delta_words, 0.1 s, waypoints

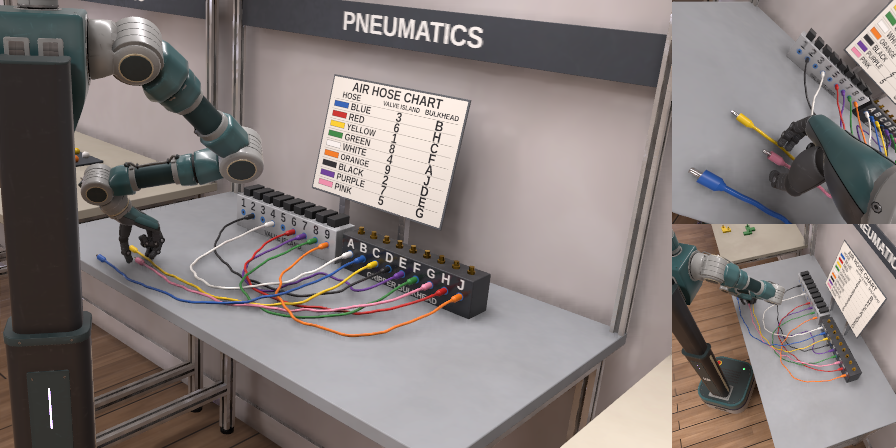R -428 688 1696, 0 100 0, 73 0 69, 38, tips 15 20 124, 23 73 125, 6 74 125, -10 40 66, -21 39 60. Base. Camera 714, 2 32 95, 100 -6 0

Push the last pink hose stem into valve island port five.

R left 2 down 1 near 2 tipaway 0 close 6t500503500i500496500m500497500r500500500l501500499 B500500500
